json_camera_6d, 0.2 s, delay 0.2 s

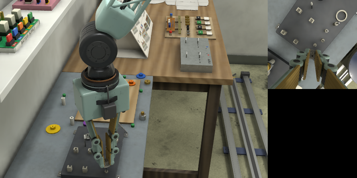R -79 185 996, 0 85 53, 91 -22 35, 14. Base. Camera 759, 0 -85 -53
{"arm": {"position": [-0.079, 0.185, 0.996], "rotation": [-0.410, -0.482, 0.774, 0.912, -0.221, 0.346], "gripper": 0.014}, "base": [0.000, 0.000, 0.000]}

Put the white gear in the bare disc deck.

{"arm": {"position": [-0.078, 0.194, 1.000], "rotation": [-0.410, -0.483, 0.774, 0.912, -0.221, 0.346], "gripper": 0.000}, "base": [0.000, 0.000, 0.000]}
